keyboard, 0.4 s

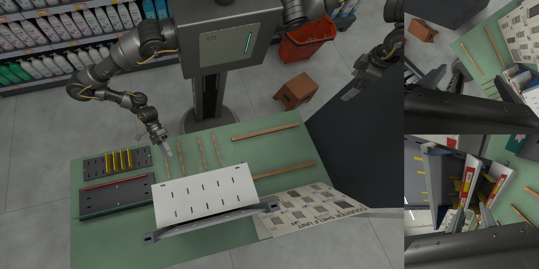R -164 908 249, 45 34 -82, -50 86 8, 36. L 516 602 417, 0 100 0, -52 0 -85, 110. Base. Camera 1109, -1 93 36, 100 1 0

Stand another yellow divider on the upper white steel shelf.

R> a68 f36 w26 i5 q8 j13
